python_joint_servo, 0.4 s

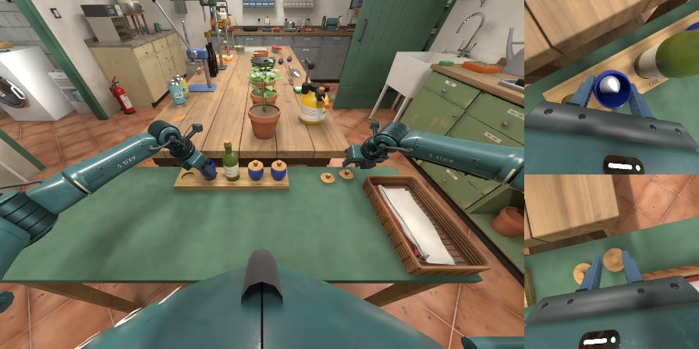R joints 83 56 -98 88 -114 53 42, 598 -331 869, 50 0 -87, 0 -100 0, 36. L joints 61 43 -63 86 -110 69 -3, 579 199 860, 32 -28 -91, -65 -76 1, 58. Torso joints 369. Base. Head 0 45. Camera 111 0 1299, 71 0 -71, 0 -100 0
right.servo_j([1.456, 0.974, -1.705, 1.543, -1.982, 0.923, 0.732])
right.gripper.move(0.036)
left.servo_j([1.058, 0.743, -1.102, 1.504, -1.920, 1.205, -0.047])
left.gripper.move(0.058)
torso.move(0.369)
base.move(0.000, 0.000, 0.000)
head.move(0.000, 0.785)

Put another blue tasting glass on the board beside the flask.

left.servo_j([1.046, 0.740, -1.107, 1.495, -1.927, 1.190, -0.052])
left.gripper.move(0.055)
head.move(0.002, 0.783)
